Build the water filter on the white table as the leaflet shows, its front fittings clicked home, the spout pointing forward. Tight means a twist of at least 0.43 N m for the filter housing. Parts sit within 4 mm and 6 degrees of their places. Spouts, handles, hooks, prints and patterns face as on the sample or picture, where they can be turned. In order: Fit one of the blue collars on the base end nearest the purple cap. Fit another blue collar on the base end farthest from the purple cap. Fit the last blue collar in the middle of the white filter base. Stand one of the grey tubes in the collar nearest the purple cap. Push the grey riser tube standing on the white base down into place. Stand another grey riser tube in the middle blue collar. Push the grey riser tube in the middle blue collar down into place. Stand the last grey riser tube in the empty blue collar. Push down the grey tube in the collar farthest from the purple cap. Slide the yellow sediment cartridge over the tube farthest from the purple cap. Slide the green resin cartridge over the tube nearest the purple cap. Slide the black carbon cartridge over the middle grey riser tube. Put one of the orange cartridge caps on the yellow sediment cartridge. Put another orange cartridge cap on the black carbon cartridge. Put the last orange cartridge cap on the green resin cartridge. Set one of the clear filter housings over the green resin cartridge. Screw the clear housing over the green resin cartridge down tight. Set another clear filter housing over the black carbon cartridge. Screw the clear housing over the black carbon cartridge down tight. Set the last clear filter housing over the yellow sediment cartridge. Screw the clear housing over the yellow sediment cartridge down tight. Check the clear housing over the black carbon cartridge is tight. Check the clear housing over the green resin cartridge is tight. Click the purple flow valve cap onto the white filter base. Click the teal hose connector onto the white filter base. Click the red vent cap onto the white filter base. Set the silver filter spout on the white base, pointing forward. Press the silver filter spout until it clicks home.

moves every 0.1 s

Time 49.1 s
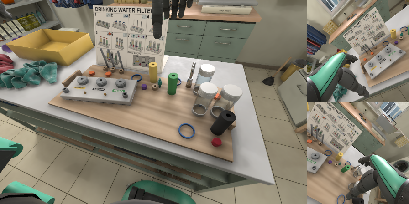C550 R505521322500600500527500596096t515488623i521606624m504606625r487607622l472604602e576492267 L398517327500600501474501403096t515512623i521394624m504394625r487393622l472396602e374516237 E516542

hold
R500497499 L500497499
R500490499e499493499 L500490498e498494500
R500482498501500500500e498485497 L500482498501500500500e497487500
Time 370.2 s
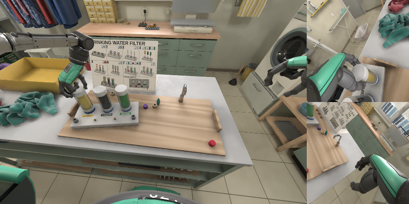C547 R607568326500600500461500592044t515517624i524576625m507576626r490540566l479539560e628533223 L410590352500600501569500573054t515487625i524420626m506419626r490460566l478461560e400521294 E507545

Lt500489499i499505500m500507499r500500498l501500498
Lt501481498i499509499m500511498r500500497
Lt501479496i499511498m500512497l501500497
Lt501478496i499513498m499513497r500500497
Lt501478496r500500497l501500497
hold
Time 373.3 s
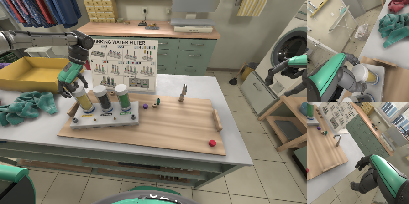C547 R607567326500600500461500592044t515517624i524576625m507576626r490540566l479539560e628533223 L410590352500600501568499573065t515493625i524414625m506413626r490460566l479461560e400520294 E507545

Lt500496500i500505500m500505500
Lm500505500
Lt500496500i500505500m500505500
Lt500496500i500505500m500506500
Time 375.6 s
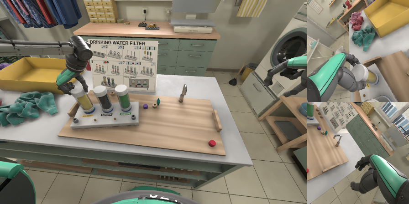C547 R607568326500600500461500592044t515517624i524576625m507576626r490540566l479539560e628533223 L410591352500600501599500512054t516488624i524419625m506419625r490459558l478459553e392518286 E507545

Lt499502500i500498500m500498500
L500500500500500500500t499506500i500495500m500495500r500501501l500501501
Lt500505500i500495500m500495500r500502503l500500502
Lt500503500i500497500m501497500r500502503l500500502
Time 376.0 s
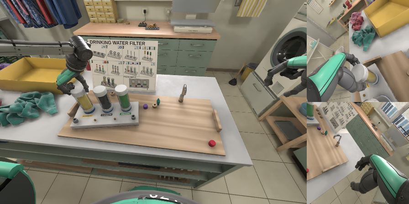C547 R607568326500600500461500592044t515517624i524576625m507576626r490540566l479539560e628533223 L410591352500600501599500513063t515492625i524415625m506414626r490460559l478460554e392518286 E507545

Lr500499504l500500502
L500500499500497500500r500499504
L499500499500481500500l500500502
L499499500500463500500e518502518
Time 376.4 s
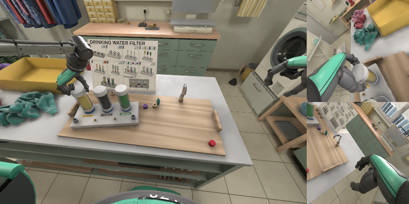C547 R607568326500600500461500592044t515517624i524576625m507576626r490540566l479539560e628533223 L410591352500600501597500524064t515493625i524414625m507413625r491460564l478460556e393519288 E507545

L500499501500455500500r500500502l500500502
L500499501500458500500l501501503
L500500500500474500500
L500500500500491500500
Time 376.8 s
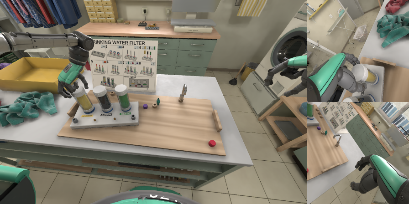C547 R607568326500600500461500592044t515517624i524576625m507576626r490540566l479539560e627533222 L410591351499600501569500572064t515493625i524414625m507413625r491460566l479461559e400521294 E507545

hold
Lt500498500i500503500m500503500
L500499500t500495500i500505500m500505500
Li500505500m500505500
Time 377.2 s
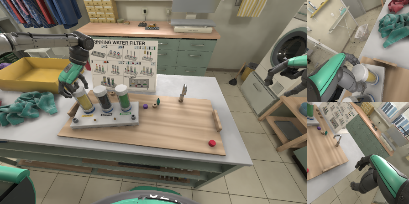C547 R607568326500600500461500592044t515517624i524576625m507576626r490540566l479539560e628533223 L410590352499600501569500573060t515491625i524416625m507416626r491460566l479461560e400521294 E507545

Lt500496500i500505500m500505500
Lt500496500i500505500m500505500
Li499500500m500501500
Li500502500m500502499
Lt500488499i499505500m500506499r499500498l500500498
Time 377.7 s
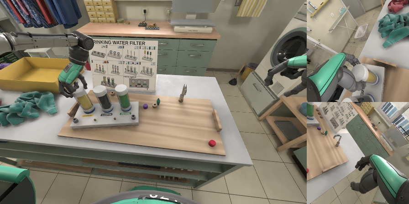C547 R607568326500600500461500592044t515517624i524576625m507576626r490540566l479539560e628533223 L410590352499600501569500573054t515488625i524419625m507419625r491460566l479461560e400521294 E507545

Lt501480497i499510499m500510498r500500497
Lt501479497i499511499m499511498l501500497
Lt501478496i499513498m499513497r500500497
Lr500500497l501499497
Lm500512497
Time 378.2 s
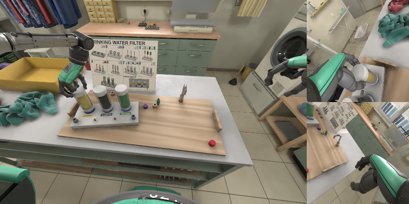C547 R607568326500600500461500592044t515517624i524576625m507576626r490540566l479539560e628533223 L410590352499600501569500573051t515486624i524421625m506420625r490460562l479461556e400521294 E507545

Lt502478496r500500497l500500498
Lr500500497l500500498
L500500500500503500500
L500500500500519500500r500499498l500499498e494493493
